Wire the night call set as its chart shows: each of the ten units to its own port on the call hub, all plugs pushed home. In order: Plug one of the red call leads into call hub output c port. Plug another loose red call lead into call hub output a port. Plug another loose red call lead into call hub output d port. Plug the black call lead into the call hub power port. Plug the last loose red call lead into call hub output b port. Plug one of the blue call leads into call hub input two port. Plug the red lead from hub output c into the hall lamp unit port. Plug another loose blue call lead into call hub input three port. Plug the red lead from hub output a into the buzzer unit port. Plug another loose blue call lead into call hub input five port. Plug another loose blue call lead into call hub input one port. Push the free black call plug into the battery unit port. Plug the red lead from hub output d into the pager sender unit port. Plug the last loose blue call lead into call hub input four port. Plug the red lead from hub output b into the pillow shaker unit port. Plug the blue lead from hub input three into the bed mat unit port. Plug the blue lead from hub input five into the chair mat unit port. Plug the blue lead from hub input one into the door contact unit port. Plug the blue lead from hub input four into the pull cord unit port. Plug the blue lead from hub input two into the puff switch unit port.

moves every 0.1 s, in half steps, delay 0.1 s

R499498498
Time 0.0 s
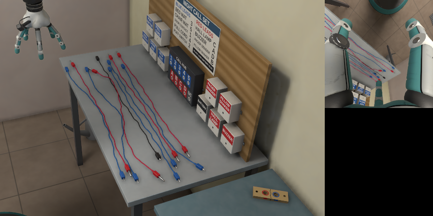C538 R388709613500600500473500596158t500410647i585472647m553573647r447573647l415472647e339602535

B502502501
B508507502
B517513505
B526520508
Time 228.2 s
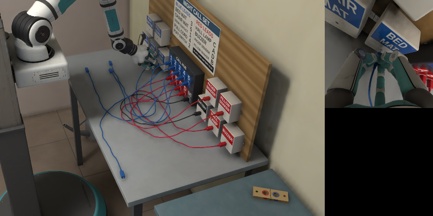C538 R502790722572563529518524404007t500490642i505499640m506508641r497514643l488491644e433656673

R510498502
R510498502t500518486
R510498502
R515498504i477507478m483476476
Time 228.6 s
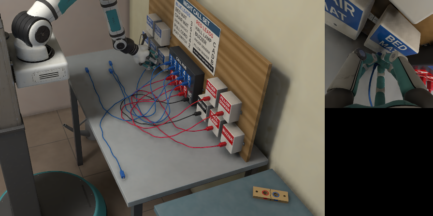C538 R503790722572563529518524404007t500491641i505499639m506509641r497514643l489491644e434656673

R518496505
R518496507
R518496507
R520496507i477507479
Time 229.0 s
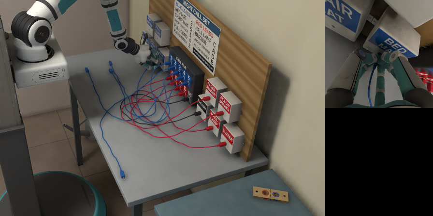C538 R504790723572563529518523404007t500491641i504499639m505509641r497514643l489491643e434657673

R518496507
R512496503
R507498501
R505498502
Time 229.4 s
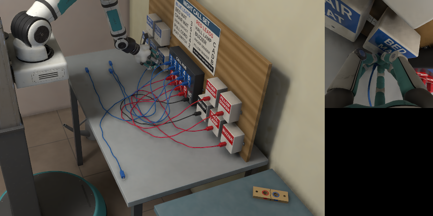C538 R504790723572563529518523404006t500491641i504499639m505509641r497514643l489490643e434657673

hold
hold
R507496501t500515489i481506483m486479480r514474476l527515476
R507494501t500500497i497500496m496493493r504488490l511508490
R507492501t500483504i519493506m509511503r491507501l489500501
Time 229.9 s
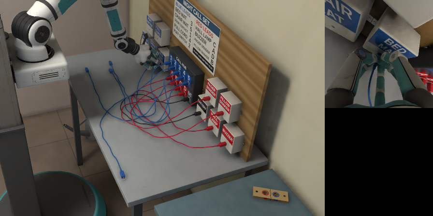C538 R504790723572563529518524404007t500490641i505499639m506509641r497514643l489490643e434656673

R509490501503500497500t500477505i527491507m514518505r486514503l481497503
R504490498507500486500m513517506r484515504l479497504
R498492496511500476500i522494506r486511503l482499503
R499490498513500475500i521494506r494504501l493501501
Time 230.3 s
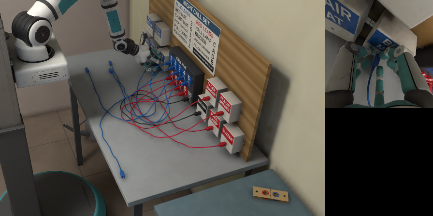C538 R504788723578555531520526405048t500468646i520493643m518525646r481528646l469488646e434659674

R499488498510500478500i519494505r499499500l499502500
R497484497507500486500i518494505l502501500
R494480496503500497500i518494505
R488474492495500513500i516495504
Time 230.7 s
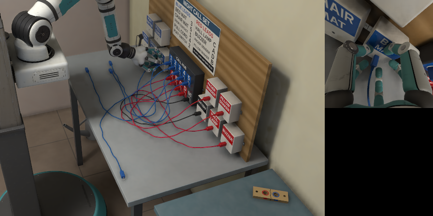C538 R503786722582545534523528407050t500467646i531490645m519526646r480527646l468490647e433660676

R479470487488500527500i514495504
R469460483484502533500i510496503
R458456479484500533500i504498501
R453460481490490522500i492502498
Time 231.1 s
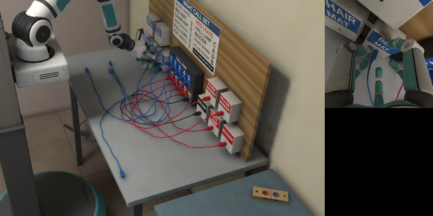C538 R497779719571565528517523404050t500467646i544486649m520526646r480527646l468490647e429644669

R455468482497482508500i489504497
R458476488499474503500i489504498
R460480493498468501500
R458484499498464501500
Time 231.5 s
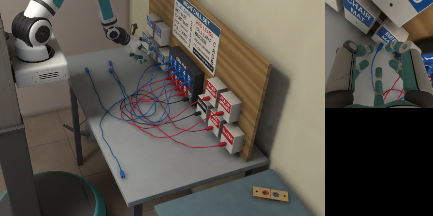C538 R487774718562568539533522408050t500467646i533489647m520526646r480527646l468490647e426636664

R455488502500464500500
R456490504500464500500
R457494506501464502500
R458496509501462502500
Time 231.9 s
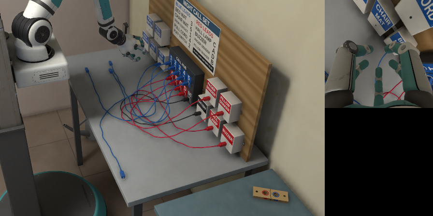C538 R478772719550568553556521420050t500467646i531490647m520526646r480527646l468490647e426633660

R456498510498462501500
R455498513498464501500
R457498512500464500500
R457500512501464502500
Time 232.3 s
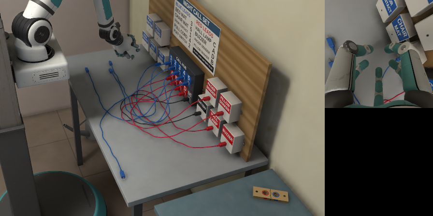C538 R468772723533569564576521438050t500467646i531490647m520526646r480527646l468490647e427632659

R457500512499462503500
R458500514498462501500
R458500514500464500500
R459502516501464502500
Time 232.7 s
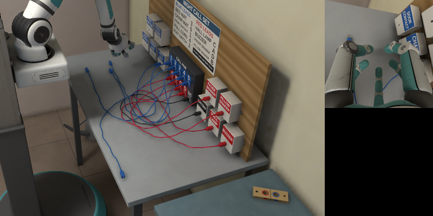C538 R458773726515570570590521461050t500467646i531490647m520526646r480527646l468490647e428632658

R459504516499462503500
R461506515498462501500
R461510515500464500500
R463514516501464502500
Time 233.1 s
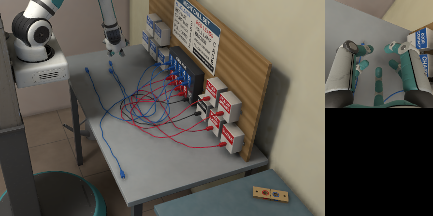C538 R449775730495571571597521486050t500467646i531490647m520526646r480527646l468490647e429634660

R468520516501464502500
R478524514500470500500
R486526508498476501500
R493516503498486501500
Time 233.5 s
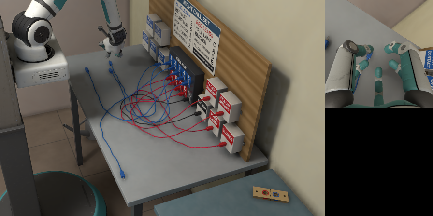C538 R444780734479571567597522508050t500467646i531490647m520526646r480527646l468490647e432641663

R497504499500494500500
hold
hold
R495512509
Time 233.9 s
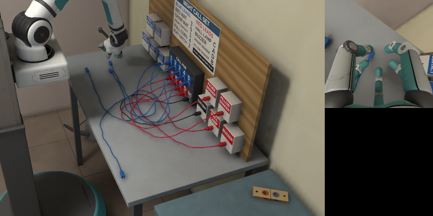C538 R444781734477571566597522511050t500467646i531490647m520526646r480527646l468490647e433641664

R493528518
R489542524
R489550524
R493550514
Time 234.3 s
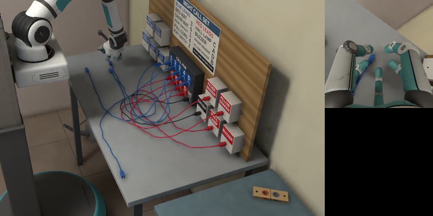C538 R442790739477571566597522511050t500467646i531490647m520526646r480527646l468490647e433649669

R497544503
R499532498
R499522498t500501500i498501500m499499500r501499500l502500500
R500512496t500504500i495502500m497496500r503497500l505501500
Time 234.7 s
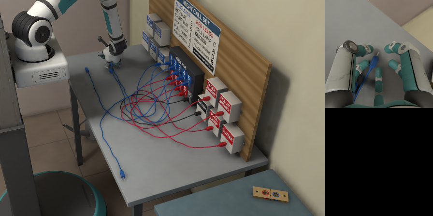C538 R442797740477571566597522511050t500467646i531490647m519526647r481527646l468490647e435656672

R499506494t500508500i491503500m495493500r505494500l508502500
R501502493t500510500i489503499m493491500r505492500l509504500
R501502493t500511500i488503499m493491500r506491500l510504500
R500500496t500510500i495502500m496496500r506491500l510504500
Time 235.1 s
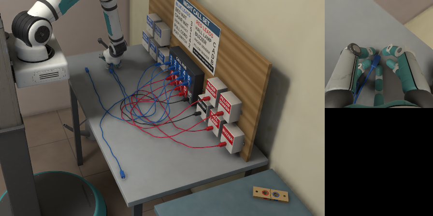C538 R442799739477571566597522511030t500477646i521493646m513518647r486520646l478492647e436657672

Rt500504500i496502500m497496500r499500500l500501500
Ri499500500m499499499r500498499l502502499
R499496498t500504497i491503495m494492495r504491495l509505494
R499490498t500514492i479506487m487482487r513479487l523509486
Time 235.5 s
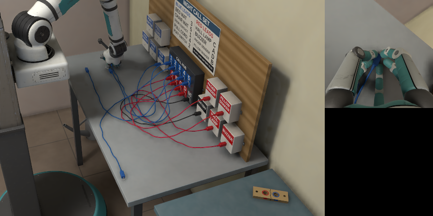C538 R442799739477571566597522511022t500482646i517495646m510514646r489519646l481492647e436657672

R498480496t500517489i476508483m485479483r515476483l526510482
R500470496t500519487i475508479m484478479r516472476l529514476
R499462494t500520485i474509476m483476474r516470472l531518471
R501456493t500519486m483476475
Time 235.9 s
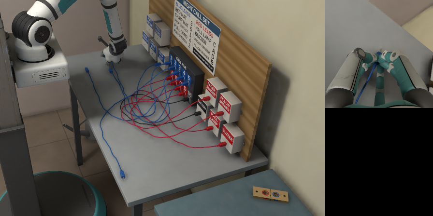C538 R442793739477571566597522510006t500490641i507498640m505508641r496513643l488490643e435653670

R502456490r515472473
R501472493i476508478
Rt500517486
R499498498
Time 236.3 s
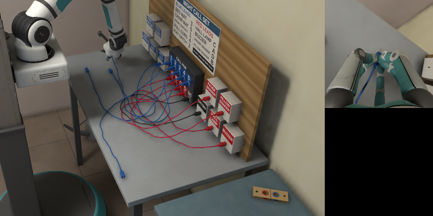C538 R442788737477571566597522510005t500491641i506498640m505508641r496513643l489490643e433648668

hold
Rt500517487
R500494496500502500500
R503482492502508499500
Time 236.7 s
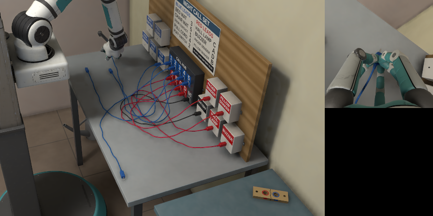C538 R443787737477571566597522510005t500491641i506498640m505508641r496513643l489490643e433647668

R508468488504516498500
R514466487504526498500
R520472491504532498500
R524480496506534498500
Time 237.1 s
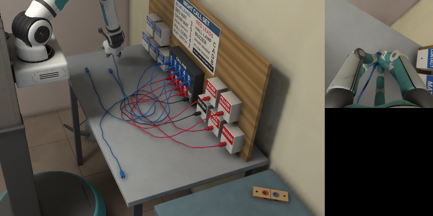C538 R446781736490570571598521494005t500491641i506498640m505508641r496513643l489490643e431641665

R530486498506536498500
R532492499506536498500
R533496501506536498500
R533498501506536498500
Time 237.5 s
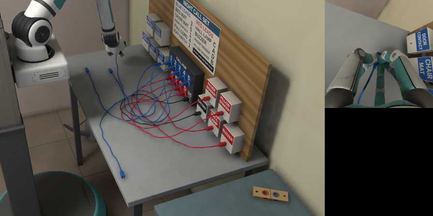C538 R454780736510567574593520469005t500491641i506498640m505508641r496513643l489490643e429640666

R532500504506536498500
R532500504506536498500
R534502503504538498500
R532502504503538497500
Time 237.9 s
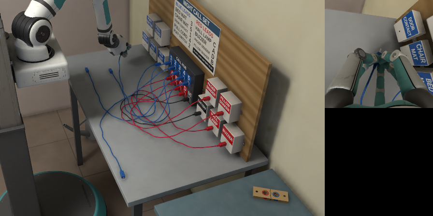C538 R462780737530564570582521446005t500491641i506498640m505508641r496513643l489490643e426642669

R533502505505536496500
R533504505506536498500
R533508505506538498500
R529510507506538498500
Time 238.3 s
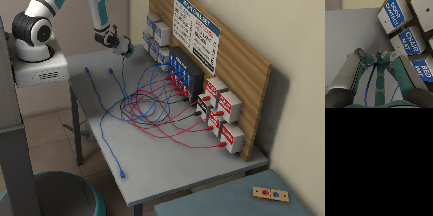C538 R469782738550561562564522427005t500491641i506498640m505508641r496513643l489490643e423646674

R528512510506536498500
R528514510505536496500
R528516510503538497500
R526514510506538498500
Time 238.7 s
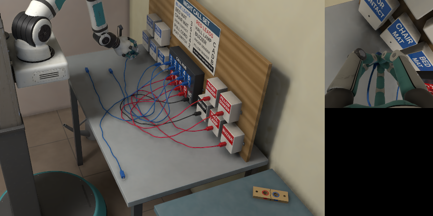C538 R476785741566558548543523413005t500491641i506498640m505508641r496513643l489490643e420652680

R527514512506536498500
R529514511504530498500
R529512511504524498500
R529508511502516499500
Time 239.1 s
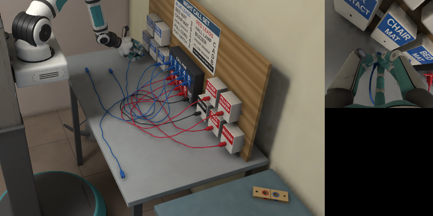C538 R483789743576556533522526406005t500491641i506498640m505508641r496513643l489490643e418660684

R528504510
R518500505
hold
hold
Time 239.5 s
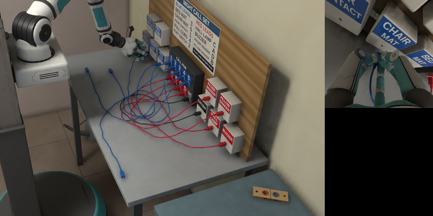C538 R487790745577556531520526405005t500491641i506498640m505508641r496513643l489490643e420663685

hold
hold
R506500499502502499500
R512500502
R512500502500502500500
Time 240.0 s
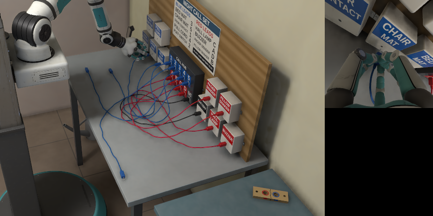C538 R488790745577556531519526405005t500491641i506498640m505508641r496513643l489490643e420663685

R507498501
R507498501
R507498501
R507498501
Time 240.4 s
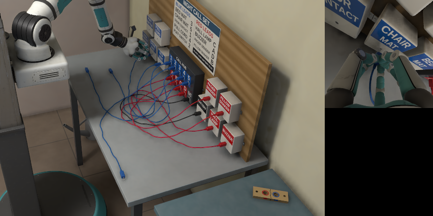C538 R490790746577556530518526405005t500491641i506498640m505508641r496513643l489490643e421664685

hold
hold
R504498498
R506498499
R512498502
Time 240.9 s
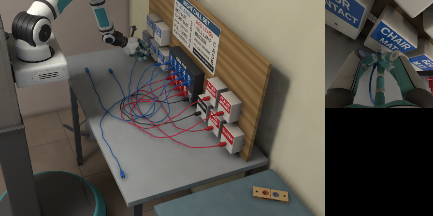C538 R490790747577556530519526405005t500491641i506498640m505508641r496513643l489490643e421664685

R515498504
R518498505
R518496505
R518498505
